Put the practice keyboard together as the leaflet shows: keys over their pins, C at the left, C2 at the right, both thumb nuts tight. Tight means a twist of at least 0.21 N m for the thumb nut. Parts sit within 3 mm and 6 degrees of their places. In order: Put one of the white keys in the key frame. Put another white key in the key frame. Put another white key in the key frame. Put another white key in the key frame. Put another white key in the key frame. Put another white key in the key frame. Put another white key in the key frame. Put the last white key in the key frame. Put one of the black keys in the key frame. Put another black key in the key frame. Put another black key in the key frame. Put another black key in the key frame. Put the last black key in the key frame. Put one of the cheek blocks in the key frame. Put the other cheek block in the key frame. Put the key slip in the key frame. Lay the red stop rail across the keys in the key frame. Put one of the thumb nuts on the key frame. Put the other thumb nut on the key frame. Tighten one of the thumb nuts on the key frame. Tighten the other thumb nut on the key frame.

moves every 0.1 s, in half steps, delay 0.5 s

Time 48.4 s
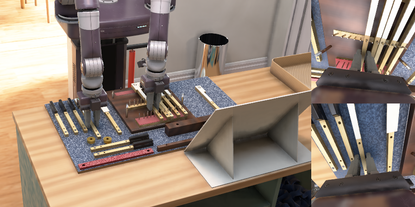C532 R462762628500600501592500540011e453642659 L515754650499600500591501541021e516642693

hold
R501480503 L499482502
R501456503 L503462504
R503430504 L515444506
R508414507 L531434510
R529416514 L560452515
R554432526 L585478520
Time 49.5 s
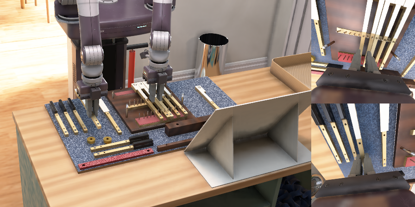C532 R464744629500600500592500540011e452629666 L522741651499600499591501541018e521632698

R594500545 L598500525
R594502545500500496500 L598502525
R590508540 L599508523
R576518535 L595516523
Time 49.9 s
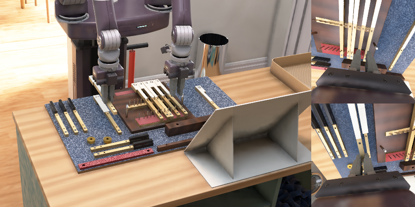C532 R480739635499600500592501540011e462626673 L541741655499600500591501541021e533631701

R547530522 L577532518
R518534510 L557544513
R503522504 L530538508
L509526505
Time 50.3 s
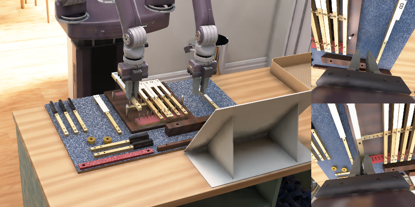C532 R502740645500600500592500540011e473628678 L565742660499600500591501541021e546633703

L498518504
L499510502
L500504500
L497502501500500500500
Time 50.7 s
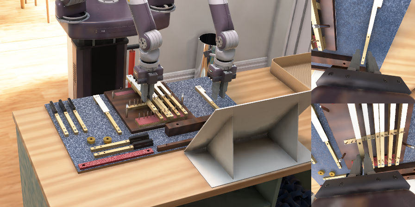C532 R509746648500600501592500540011e478634678 L578749663499600500591501541021e554641703

L497500501
R497498501
hold
hold
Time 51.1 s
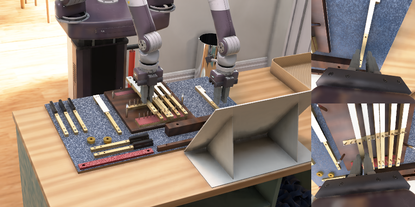C532 R508746648501600500592499540011e478634678 L578752663500600500591500541021e555643703

R497498501 L497496501
L495496502
hold
R497498501
hold
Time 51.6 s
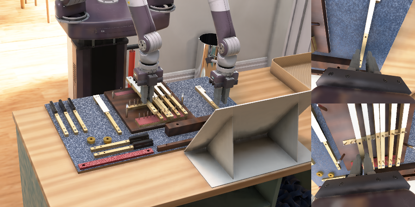C532 R508746648501600500592499540011e478634678 L578753663500600500591500541021e555643703

hold
hold
hold
hold
R497498501499498502500
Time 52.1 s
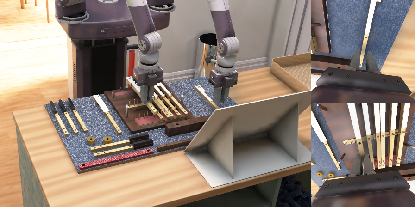C532 R508746647501600500592499540011e478634678 L578752663500600500591500541021e554643703

hold
R499502502
R499506502
R497508501
R497508501
R499510502
R498510504
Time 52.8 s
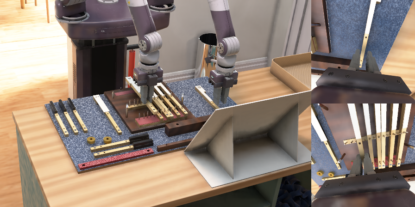C532 R508747647500600500591500541011e478634678 L578752663500600500591500541021e554643703

R496510503
R497510501
R500508500
R499508502
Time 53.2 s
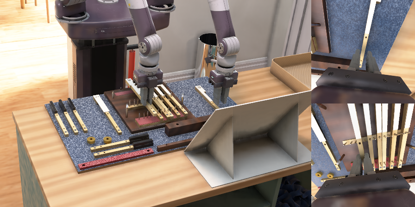C532 R508749647500600500591500541011e479636677 L578752663500600500591500541021e554643703

R496510503
R497510501
R497510501
R499508502
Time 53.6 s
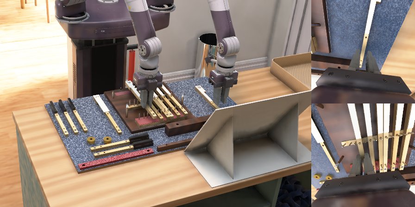C532 R508752647500600500591500541011e480637676 L578752663500600500591500541021e554643703

hold
hold
L500512500
L500524500
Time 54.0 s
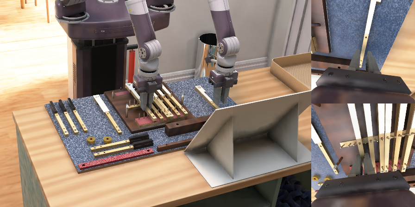C532 R508754647500600500591500541011e480639676 L578752663500600500591500541021e554643703

R497498501 L499530502
L499528502
L499520502
L499514502
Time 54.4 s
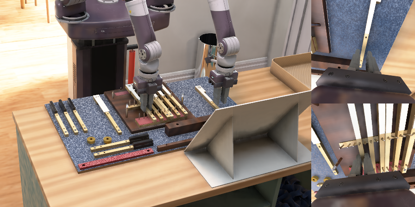C532 R508755647500600500591500541011e480640676 L578755663500600500591500541021e555644702

L497506501
hold
hold
R499498502500498500510 L499498502500500500479
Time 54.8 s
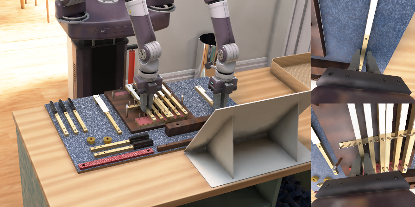C532 R508755647500600500591500541011e480640676 L578760663500600500591500541021e556648701

R499498502500498500507
R497498501500500500500
hold
hold
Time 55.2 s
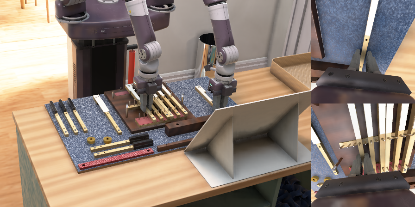C532 R508755647500600500591500541011e480640676 L578761663500600500591500541021e556649701

hold
R499482502 L497478501
R497464501 L497454501
R490442501 L496428500
R475430500 L487414499
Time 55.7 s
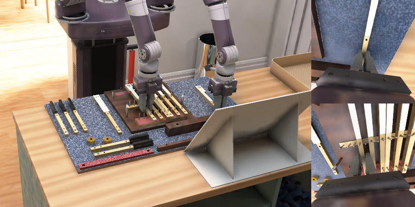C532 R508755647500600500591500541018e480640676 L578761663500600500591500541011e556649701

R446440495 L461418492
R419460489 L434436484
R403476485 L410466477
R400484483 L399488476
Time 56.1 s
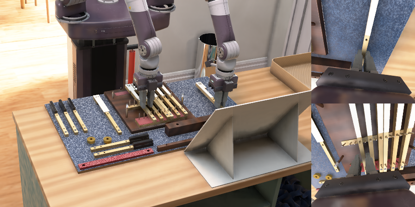C532 R507746647500600500591500541018e478634677 L578750663500600500591500541011e554643703

R400486486 L397498475
R401486489501500503503 L397500475
R399486488 L396500477
R399486488 L396498477
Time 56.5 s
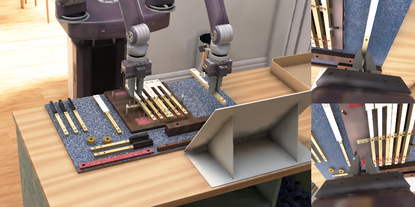C532 R493738645500600500591500541018e467624678 L565739660500600500591500541011e545632704

R399486488 L396498477
R401486489499502502500 L396500477
R406486489 L397500475
R415488489 L399500476
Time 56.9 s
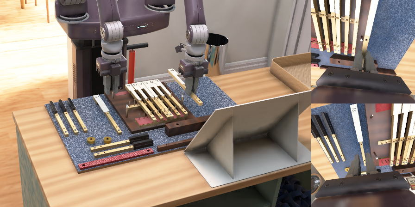C532 R469735642500600500591499541021e455619677 L540739654500600500591500541011e532631700

R436490492 L403506476
R456492496 L413514479
R478494499 L445524488
L477530496
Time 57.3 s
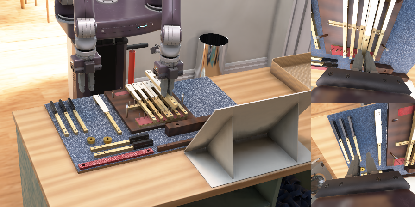C532 R451732639501600500591499541021e443616676 L521739649500600500591500541011e520633698

R501498503 L495522502
L501508503497500501500
R501498503500500500500
hold
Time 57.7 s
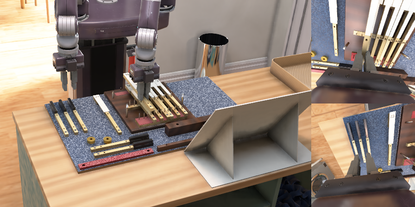C532 R440731638500600500591500541021e437615676 L503742644500600501591500541011e510638695

hold
hold
R503498504
R504498505 L504498502
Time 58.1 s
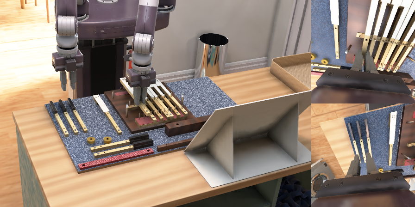C532 R440731638500600500591500541021e437615676 L503746644500600499591501541011e509640694

hold
L503498504
hold
hold
hold
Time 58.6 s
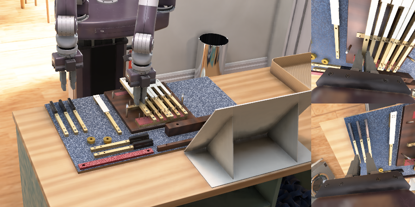C532 R440731638500600500591500541021e437615676 L502746644500600499591501541011e509640694

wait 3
L499498502
L499500502
L499506502
L501508503
L501508503
L501510503
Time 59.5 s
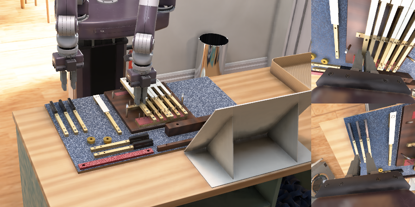C532 R441731638500600500591500541021e437615676 L503746644500600499591501541011e509640694

L501510503
L501510503
L501508503
L501508503
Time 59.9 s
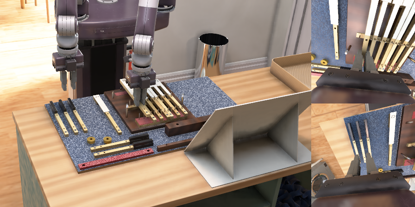C532 R441731638500600500591500541021e437615676 L503747644500600499591501541011e509641693

L501510503
L501510503
L501510503
L501510503
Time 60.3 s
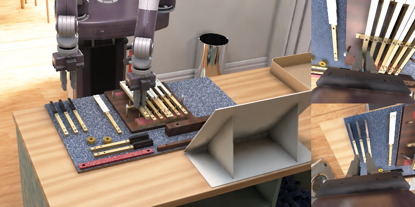C532 R441731638500600500591500541021e437615676 L503750644500600499591501541011e509643693

L501506503
hold
hold
L501498503500500500510
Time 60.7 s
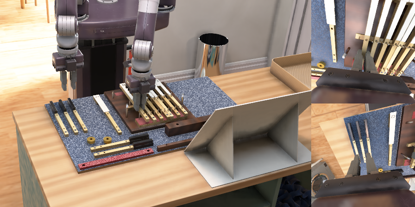C532 R441731638500600500591500541021e437615676 L502752644500600499591501541011e509645692

L501498503500500500507
R504498502
R515500502 L501484503
R532504500 L503466504
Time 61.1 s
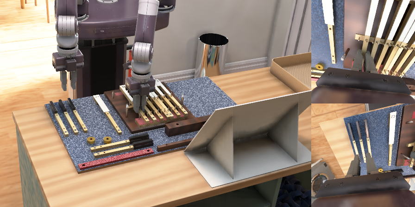C532 R441731638500600500591500541021e437615676 L502754644500600499591501541011e509646692

R557510500 L511444509
R579514498 L523432520
R592516498 L546444537
R597520499 L569466552
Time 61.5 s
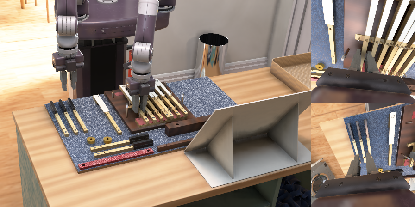C532 R442731638500600500591500541021e438616676 L502753644500600500591500541018e509645692

R596528496 L582480559
R591536496 L582486562
R572550498 L582488563
R550562500 L582488563
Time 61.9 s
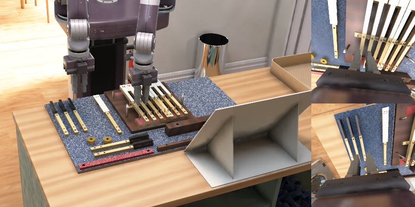C532 R455734637499600500591500541021e447619674 L506742646500600499591501541018e512634697

R527554501 L582490563
R508538502 L582490562501500498503
R499522502 L582488563
R499512502 L582488563
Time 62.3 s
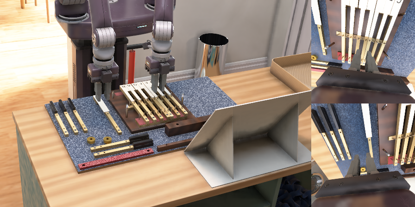C532 R474741635499600500591501541021e459628670 L523738658499600499591501541018e522626704

L580490562
L581490561
L582488562
L582488562
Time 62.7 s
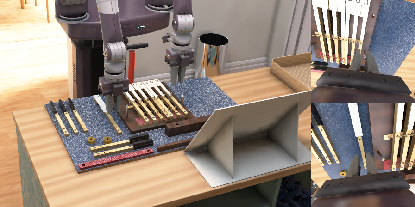C532 R479752635500600500591500541021e463635667 L543735673499600498591501541021e533620712

L577490559
L570490555
L555492544
L538494530
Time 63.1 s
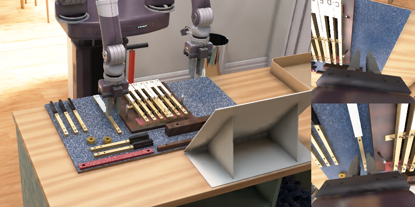C532 R479753635500600500591500541021e463635667 L561733686499600498591501541021e543617720

L521496516
R497500501
hold
hold
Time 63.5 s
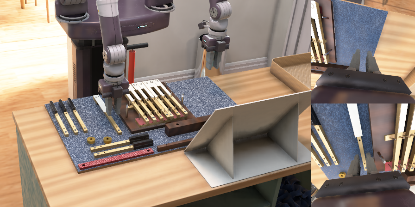C532 R479753635500600500591500541021e463635667 L574731696499600499591501541021e550616727

hold
hold
L497498501
R497498501 L496498500
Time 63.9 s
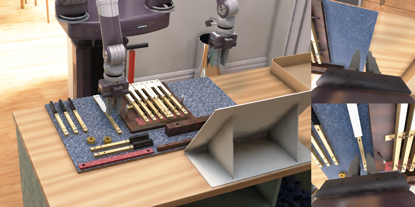C532 R479753635500600500591500541021e463636667 L578731699500600499591501541021e552616728

hold
hold
hold
R496512503501500498500
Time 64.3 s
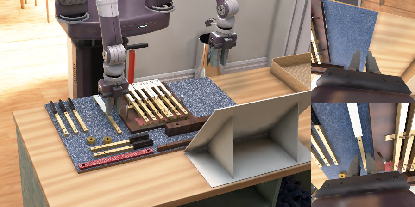C532 R479753635500600500591500541021e463636667 L578731699500600499591500541021e551616728

R495526502
R496530500
R497528501
R497524501
R497516501 L498498504
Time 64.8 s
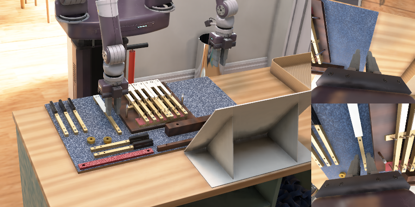C532 R479753635500600500591500541021e463636666 L578731699500600499591500541021e551616728

hold
R499500502
R499498502500500500479
hold
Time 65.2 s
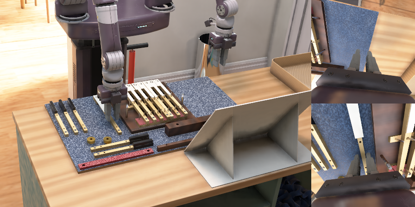C532 R478760635500600501591499541021e463641664 L578731698500600499591500541021e551616728

hold
hold
hold
hold
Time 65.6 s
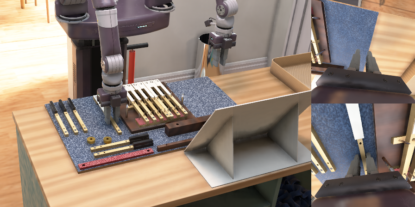C532 R478762635500600501591499541019e463642663 L578731699500600499591500541021e551616728

R499476502
R499452502
R501426503
R509410505
R534418517
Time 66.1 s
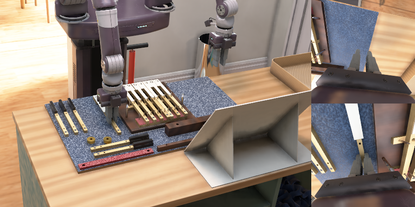C532 R478761635500600501591499541011e463642663 L578731699500600499591500541021e551616728

R562442528
R583476532
R583506532500498500500
R554528523
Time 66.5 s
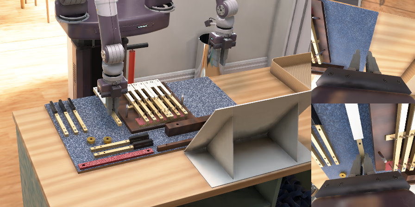C532 R479747636501600500591499541011e461631669 L578731699500600499591500541021e551616728

R521536512
R504524505
hold
hold
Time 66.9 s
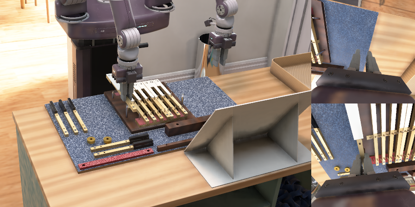C532 R495741642499600500591500541011e469629675 L578731699500600499591500541021e551616728

hold
hold
hold
hold
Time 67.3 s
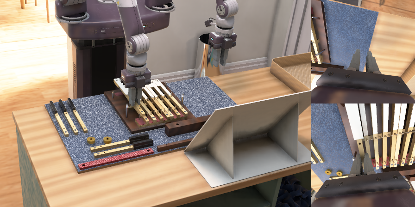C532 R498746643500600500591500542011e472632674 L578731699500600499591500541021e551616728

R497498501500502500500
R499498502
R499502502
R499506502
R499508502
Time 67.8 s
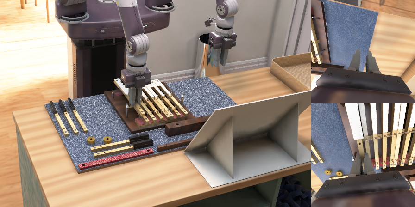C532 R498746643500600500591500542011e472632674 L578731699500600499591500541021e551616728

R499510502
R496510503
R496510503
R497510501
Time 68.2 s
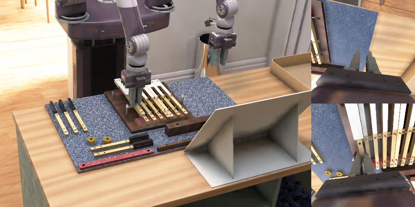C532 R498747643500600500591500541011e473633674 L578731699500600499591500541021e551616728

R499510502
R499510502
R499508502
R497508501
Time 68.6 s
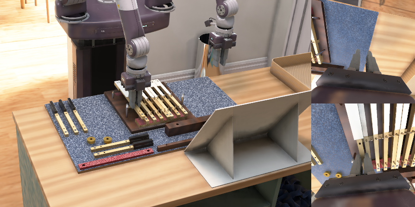C532 R498750643500600500591500541011e473635673 L578731699500600499591500541021e551616728

R497506501
hold
hold
hold
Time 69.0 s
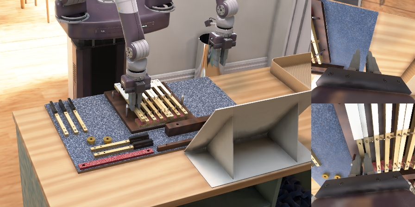C532 R498752643500600500591500541011e474636673 L578731699500600499591500541021e551616728

R499500502500500500510
R499500502500500500507
hold
hold
R497490501
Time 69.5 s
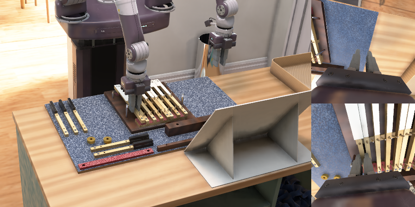C532 R498753643500600500591500541011e474637672 L578731699500600499591500541021e551616728

R497474501
R495452502
R490430501
R467434498
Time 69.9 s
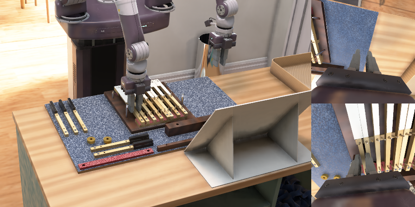C532 R498753643500600500591500541018e474637672 L578731699500600499591500541021e551616728

R432458490
R408482485
R399498485
R397504484499500502503
